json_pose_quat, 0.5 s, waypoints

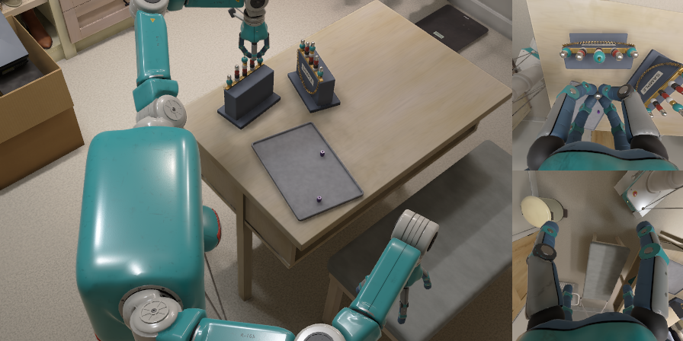R 527 -178 302, 0 0 -100, 0 100 0, 126, tips 0 -73 123, 72 0 123, 0 72 123, -72 0 123. L 297 643 239, 0 0 -100, 6 100 0, 8, tips 0 11 123, 11 0 123, 0 -10 123, -11 0 123. Base. Camera 173 -791 1514, 6 61 -79, 100 -8 1
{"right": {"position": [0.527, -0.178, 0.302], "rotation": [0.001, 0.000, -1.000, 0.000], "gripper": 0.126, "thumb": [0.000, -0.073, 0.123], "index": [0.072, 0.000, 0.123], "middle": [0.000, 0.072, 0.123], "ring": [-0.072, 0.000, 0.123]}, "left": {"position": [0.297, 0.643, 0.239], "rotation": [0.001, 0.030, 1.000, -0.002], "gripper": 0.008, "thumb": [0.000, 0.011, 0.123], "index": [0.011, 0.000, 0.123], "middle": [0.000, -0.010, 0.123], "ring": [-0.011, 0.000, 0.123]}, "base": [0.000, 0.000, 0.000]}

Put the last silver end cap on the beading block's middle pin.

{"right": {"position": [0.528, -0.178, 0.302]}, "left": {"position": [0.271, 0.675, 0.245], "rotation": [0.001, 0.024, 1.000, -0.003], "gripper": 0.000, "thumb": [0.000, 0.003, 0.118], "index": [-0.002, 0.000, 0.116], "middle": [0.000, 0.001, 0.116], "ring": [0.002, 0.000, 0.116]}}
